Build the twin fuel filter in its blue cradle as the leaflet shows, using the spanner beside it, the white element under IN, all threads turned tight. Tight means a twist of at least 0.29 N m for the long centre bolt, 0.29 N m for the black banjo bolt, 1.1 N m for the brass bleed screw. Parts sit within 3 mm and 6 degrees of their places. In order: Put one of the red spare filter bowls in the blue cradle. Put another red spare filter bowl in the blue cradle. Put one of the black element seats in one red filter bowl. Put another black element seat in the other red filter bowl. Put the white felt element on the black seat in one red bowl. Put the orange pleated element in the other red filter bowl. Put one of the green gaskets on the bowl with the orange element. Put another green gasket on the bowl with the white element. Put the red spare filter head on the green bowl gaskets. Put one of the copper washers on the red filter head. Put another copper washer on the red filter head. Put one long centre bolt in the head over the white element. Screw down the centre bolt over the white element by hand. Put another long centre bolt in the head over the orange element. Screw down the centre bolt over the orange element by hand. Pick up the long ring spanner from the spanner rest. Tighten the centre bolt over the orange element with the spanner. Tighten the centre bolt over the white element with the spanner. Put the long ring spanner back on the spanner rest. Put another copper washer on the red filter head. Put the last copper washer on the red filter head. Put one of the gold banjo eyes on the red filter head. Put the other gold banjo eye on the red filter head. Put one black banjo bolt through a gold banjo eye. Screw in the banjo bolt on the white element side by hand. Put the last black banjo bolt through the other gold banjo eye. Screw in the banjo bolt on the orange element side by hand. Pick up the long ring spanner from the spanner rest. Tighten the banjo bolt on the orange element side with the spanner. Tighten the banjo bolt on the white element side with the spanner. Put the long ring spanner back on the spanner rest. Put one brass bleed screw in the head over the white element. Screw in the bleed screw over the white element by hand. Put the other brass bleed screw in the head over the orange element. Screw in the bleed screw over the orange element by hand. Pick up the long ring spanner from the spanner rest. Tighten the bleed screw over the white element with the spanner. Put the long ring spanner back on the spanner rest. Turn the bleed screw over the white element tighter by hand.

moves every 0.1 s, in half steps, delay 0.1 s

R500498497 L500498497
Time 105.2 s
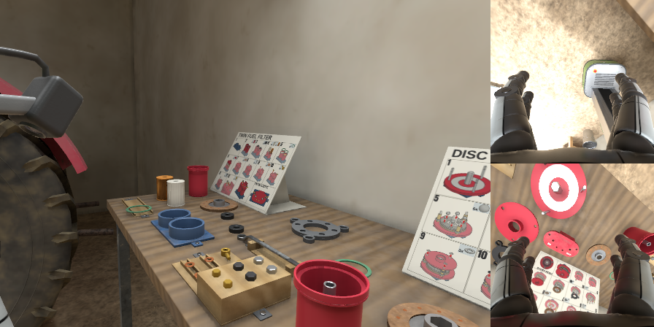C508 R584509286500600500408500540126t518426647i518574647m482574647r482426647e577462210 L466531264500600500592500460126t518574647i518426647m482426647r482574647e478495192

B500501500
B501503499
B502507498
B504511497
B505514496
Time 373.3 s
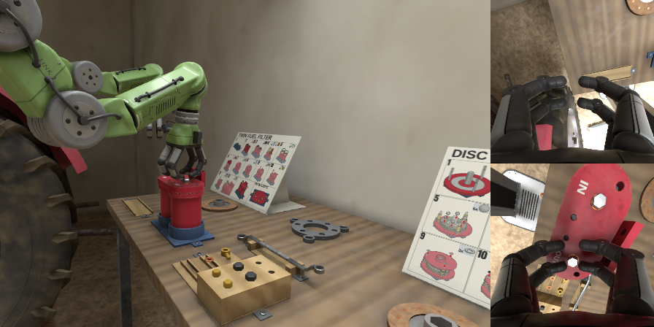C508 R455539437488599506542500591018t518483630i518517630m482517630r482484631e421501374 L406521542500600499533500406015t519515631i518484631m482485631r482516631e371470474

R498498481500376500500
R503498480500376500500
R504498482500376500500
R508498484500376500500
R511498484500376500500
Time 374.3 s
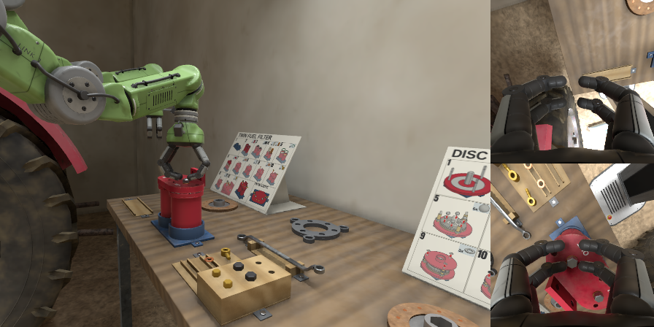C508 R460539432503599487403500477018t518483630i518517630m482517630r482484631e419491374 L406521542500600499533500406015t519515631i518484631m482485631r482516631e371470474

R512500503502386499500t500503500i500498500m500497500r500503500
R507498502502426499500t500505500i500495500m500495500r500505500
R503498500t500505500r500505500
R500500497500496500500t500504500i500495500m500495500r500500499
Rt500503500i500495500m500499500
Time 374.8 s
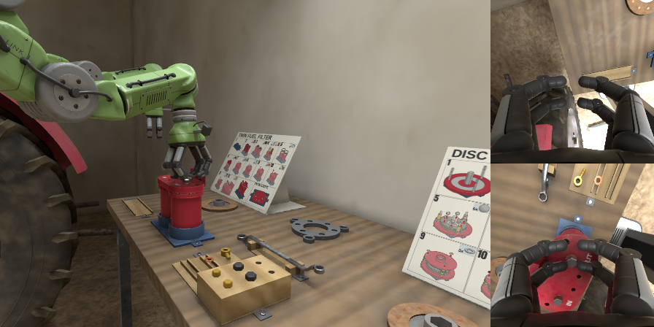C508 R463539433511599492438500422009t518488630i518513630m482514631r482486632e417491372 L406521542500600499533500406015t519515631i518484631m482485631r482516631e371470474

Rt500503500i500495500r500499499
R499498498t500503500i500495500m500500499
Rt500504500i500495500
Ri500496500
Rt500504500
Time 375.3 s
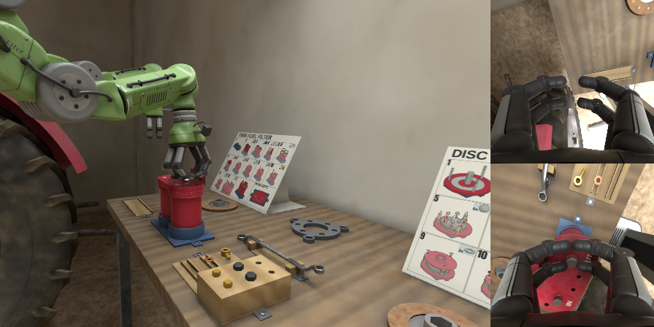C508 R463539433511599491438500422000t518492631i518507631m482513631r482485631e417491372 L406521542500600500533500406015t519515631i518484631m482485631r482516631e371470474

Rt500500499i500498499m500498499r500502499
Rt500500498i500497497m500496498r500504498
Rt500501498i500496497m500495498
Ri500496498r500504499
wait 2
R494500492500550500500
R489500488500600500500
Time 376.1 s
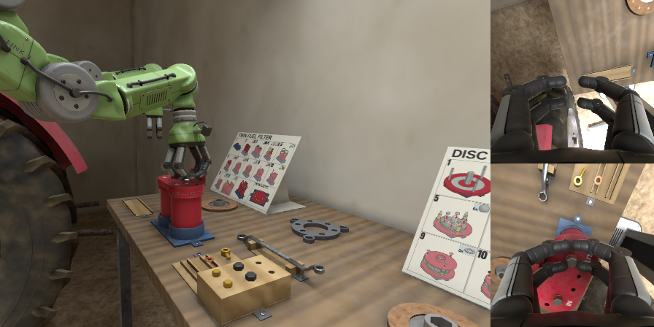C508 R462539432509599490428500431000t518492630i518505630m482513631r482485631e418491373 L406521542500600500533500406015t519515631i518484631m482485631r482516631e371470474

R484500489500622500500
R484498492500622500500
R483498498500624500500e514498512
R484500499498624501500e510488507 Le501500502
R485500504498624501500e508490504
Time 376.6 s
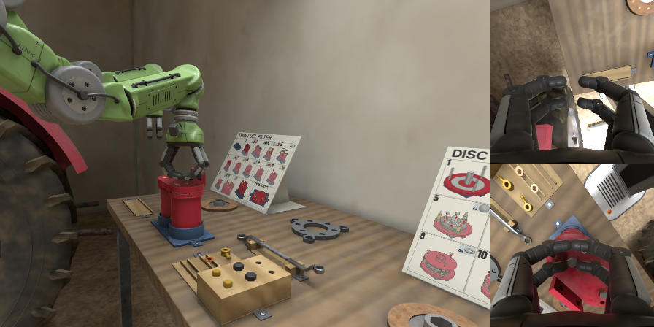C508 R457539432494599488410500545000t518492630i518505630m482513631r482486631e420491375 L406521542500600500533500406015t519515631i518484631m482485631r482516631e371470474

R486500505500624500500e508500501
R489500508500622500500t500501499i500498498e504512495
R493500510500622500500
R497498512500624500500
R500500513500624500500i500498499
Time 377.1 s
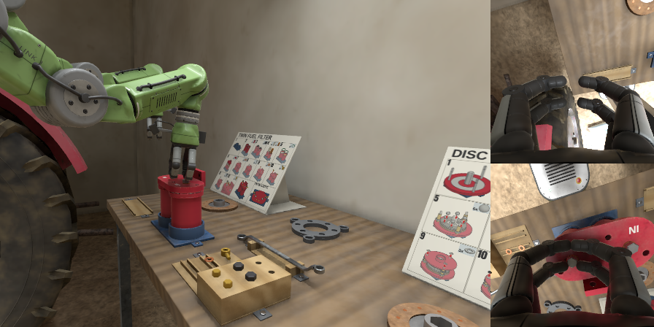C508 R455539435487599498490501599000t518492630i518505630m482513631r482486631e421495374 L406521542500600500533500406015t519515631i518484631m482485631r482516631e371471474

R504500512500624500500
R506500511503616500500
R504500505503574500500t500499500i500501500m500497499r500502499
R502498499t500494500i500507500m500501499r500499499
R500498497500504500500t500491501i500511501m500503500r500497500
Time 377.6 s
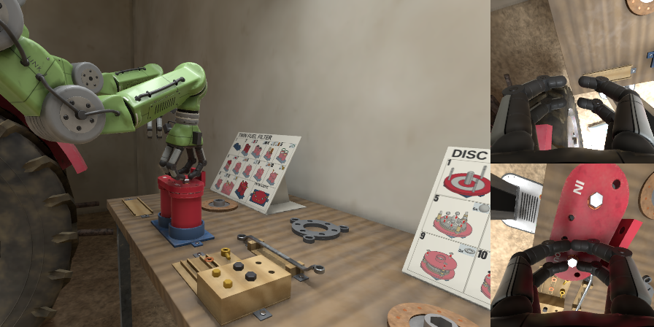C508 R456539439489599509563500578000t518491630i518507630m482514631r482486631e420500372 L406521542500600500533500406015t519515631i518484631m482485631r482516631e371471474

hold
Rm500503500
Ri500503500
Rm500503500
R499500496500492500500
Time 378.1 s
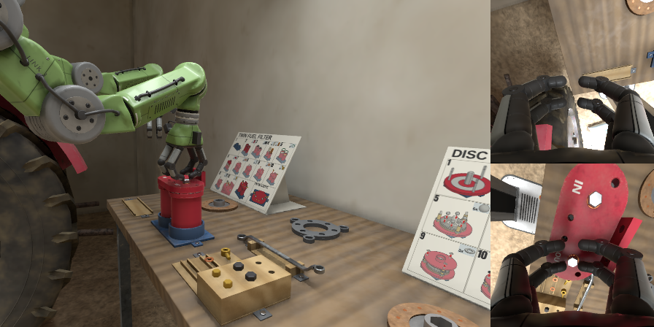C508 R456539439489599509563500578017t518483631i518516631m482516630r482483631e420500372 L406521542500600500533500406015t519515631i518484631m482485631r482516631e371471474

R496500491500454500500
R495500486500412500500
R495500484500390500500
R497498482500384500500m500499500
R500498480500384500500
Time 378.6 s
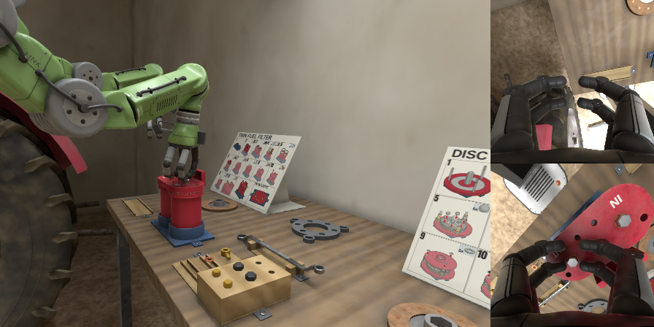C508 R455540435487599498483500599018t518483631i518517631m482518630r482483631e421496374 L406521542500600499533500406015t519515631i518484631m482485631r482516631e371471474

R503498480500384500500
R507500482500384500500
R509498486500384500500
R513498488500386500500
R513498490500394500500t500503500i500497500m500497500r500503500
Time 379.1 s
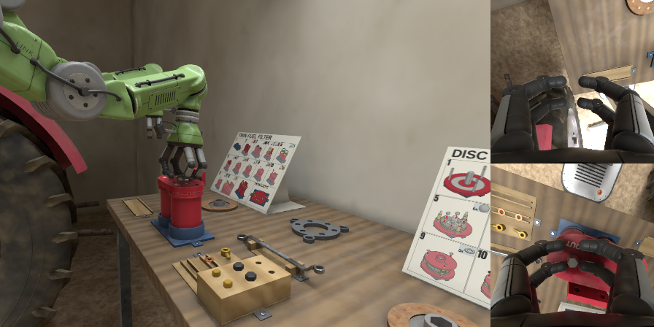C508 R457540432494599488410500544018t518483631i518517631m482517630r482483631e420489375 L406521542500600499533500406015t519515631i518484631m482485631r482516631e371471474

R508498494500432500500t500505500i500495500m500495500r500505500
R502500496500472500500i500495500
Rt500504500i500495500m500495500r500505500
Rt500503500i500495500m500500499r500501500
Rt500503500i500495500m500500499
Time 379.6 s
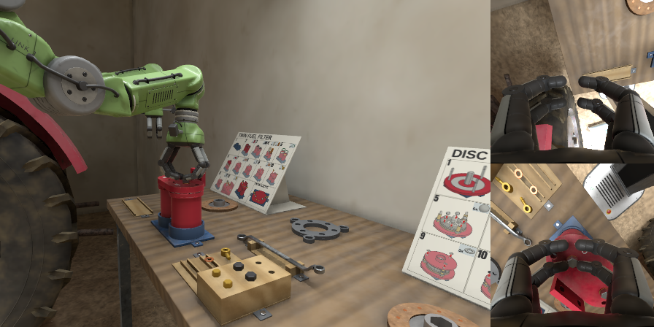C508 R459539431498599486401500515006t518489631i518511631m482514631r482487631e420488374 L406521542500600500533500406015t519515631i518484631m482485631r482516631e371471474

Rt500504500i500495500m500500499r500500499
Rt500504500i500495500
Rt500504500
Rt500499499i500499499r500501499
R498498497500508500500t500501498i500497497m500497498r500504498
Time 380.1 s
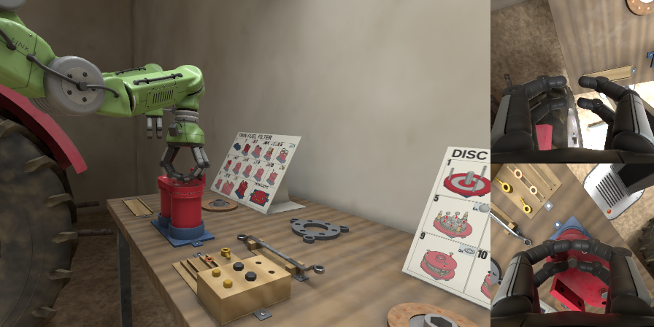C508 R459540431498599486401500515000t518493631i518506631m482514630r482486631e420488374 L406521542500600499533500406015t519515631i518484631m482485631r482516631e371471474

R493498500500546500500
R487498502500588500500t500503498i500495497m500495497r500506497
R486498505500608500500t500502499i500497499m500496499r500504498
R489498508500612500500
R490498510500612500500e505516496
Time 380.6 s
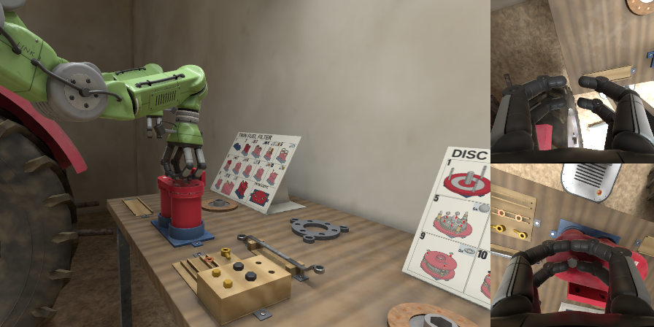C508 R456540433489599491436500577000t518492630i518505630m482514631r482486631e421492375 L406521542500600500533500406015t519515631i518484631m482485631r482516631e371471474

R494498512500612500500t500501499
R497500512500612500500
R498500511500606500500
R499500506500568500500
R500500500500526500500
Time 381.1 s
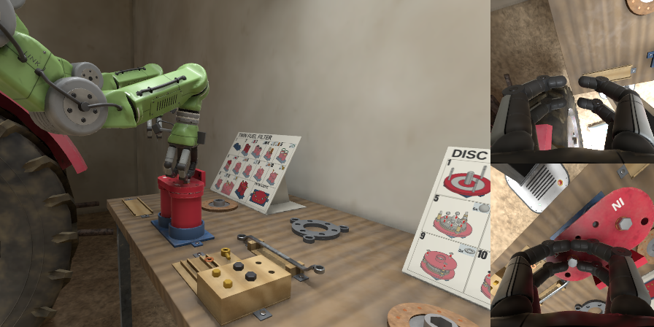C508 R455540437486599502520500598000t518492630i518505630m482514631r482486631e421497373 L406521542500600500533500406015t519515631i518484631m482485631r482516631e371471474

Rr500505498
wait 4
R499500496
hold
hold
Rt500501500i500499499m500496498r500504499
Rt500496500i500505500m500499498r500501499
Rt500492501i500511501m500502499r500497500
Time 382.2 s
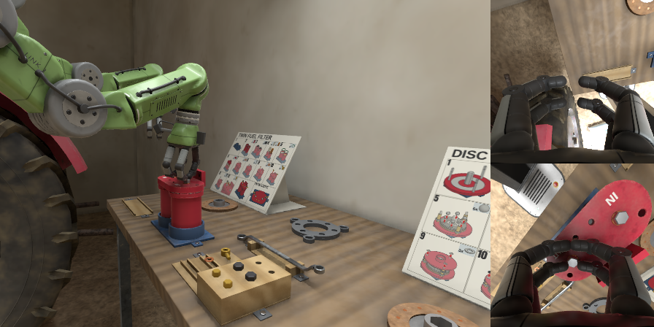C508 R455540437487599503522500598000t518491630i518506630m482515631r482486631e421497373 L406521542500600499533500406015t519515631i518484631m482485631r482516631e371471474

Rt500490501i500512500m500503499r500496499
Rt500493500m500503500r500496500
Ri500505500
Rm500501500
hold
R499494498
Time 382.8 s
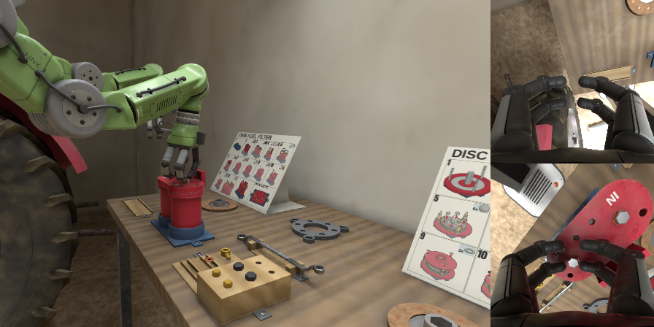C508 R455540437486599503522500598020t518482630i518518630m482518630r482482630e421497373 L406521542500600499533500406015t519515631i518484631m482485631r482516631e371471474

R500488497
R500476497
R500462497
R498452497
R498448497
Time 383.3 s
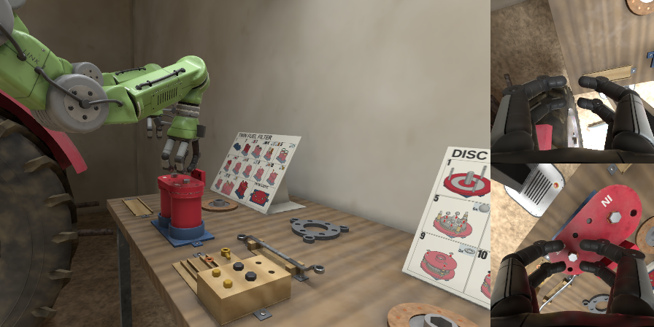C508 R455533437487599503522500598020t518482630i518518630m482518630r482482630e421494374 L406521542500600499533500406015t519515631i518484631m482485631r482516631e371471474

R498458497
R500478497e501474502
Re501488502
hold
hold
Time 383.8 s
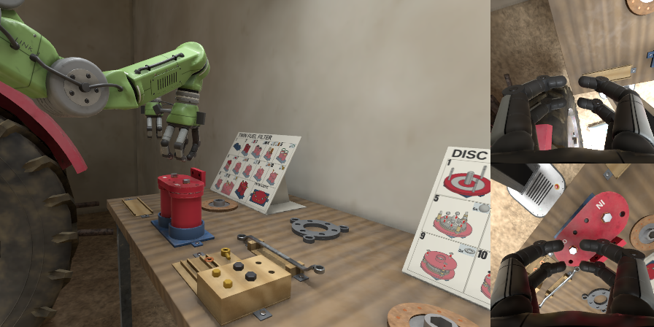C508 R455527437486599503522500598020t518482630i518518630m482518630r482482630e421489374 L406521542500600499533500406015t519515631i518484631m482485631r482516631e371471474

Rt500498503i500502503m500502503r500497503
Rt500488511i500514511m500513511r500486511
Rt500469517i500534518m500534518r500466518
Rt500456514i500544514m500543514r500456514
Rt500461506i500539506m500539506r500461506
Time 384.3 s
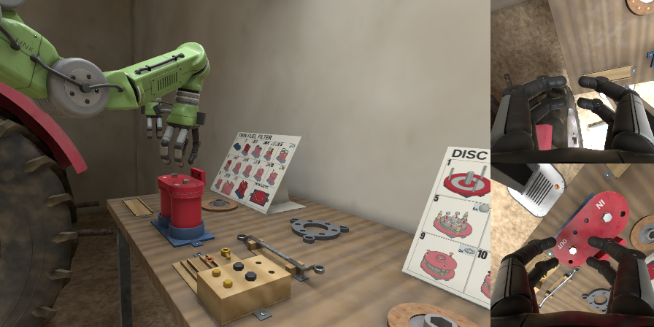C508 R455527437486599503522500598093t518445649i518554649m482554649r482446649e421489374 L406521542500600500533500406015t519515631i518484631m482485631r482516631e371471474

Rt500474500i500527499m500527499r500473499
Rt500487498
hold
hold
R512490489503488498500t500501500i500498500m500498500r500502500
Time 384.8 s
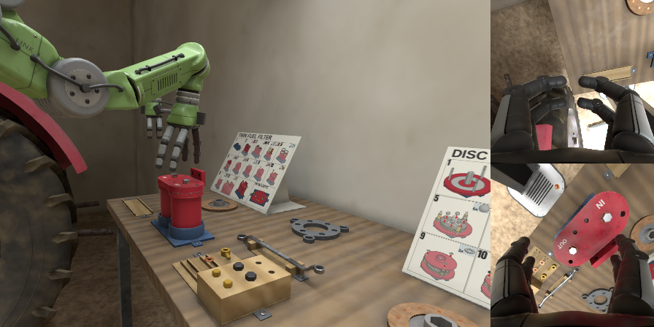C508 R455527437486599503522500598126t518426647i518574647m482574647r482426647e422489374 L406521542500600499533500406015t519515631i518484631m482485631r482516631e371471474

R526482481503474498500t500505500i500497500
R535488476503468498500t500503501i500498501m500498501r500502501
R536498478503466498500t500506502i500492503m500492503r500508503
R536504478505466496500t500503500i500496500m500496500r500504500
R534504479505466496500t500502499i500497499m500498499r500502499
